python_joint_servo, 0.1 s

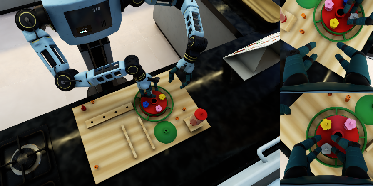R joints 50 -3 -68 87 -147 82 -61, 453 166 69, 33 34 -88, 72 -69 0, 23, tips 19 -19 131, 19 19 131, -19 21 131, -19 -21 131. L joints 20 77 -27 109 -85 64 -130, 466 308 93, 25 -43 -87, -86 -51 0, 50, tips 19 33 131, 19 -33 131, -19 -33 131, -19 33 131. Torso joints 794. Base. Camera 805 -77 880, -41 20 -89, 42 91 1
right.servo_j([0.874, -0.057, -1.190, 1.522, -2.564, 1.425, -1.070])
right.gripper.move(0.023)
right.move_thumb(0.019, -0.019, 0.131)
right.move_index(0.019, 0.019, 0.131)
right.move_middle(-0.019, 0.021, 0.131)
right.move_ring(-0.019, -0.021, 0.131)
left.servo_j([0.356, 1.350, -0.474, 1.902, -1.480, 1.115, -2.260])
left.gripper.move(0.050)
left.move_thumb(0.019, 0.033, 0.131)
left.move_index(0.019, -0.033, 0.131)
left.move_middle(-0.019, -0.033, 0.131)
left.move_ring(-0.019, 0.033, 0.131)
torso.move(0.794)
base.move(0.000, 0.000, 0.000)

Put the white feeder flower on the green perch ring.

right.gripper.move(0.049)
right.move_thumb(0.019, -0.033, 0.131)
right.move_index(0.019, 0.033, 0.131)
right.move_middle(-0.019, 0.021, 0.128)
right.move_ring(-0.019, -0.022, 0.128)
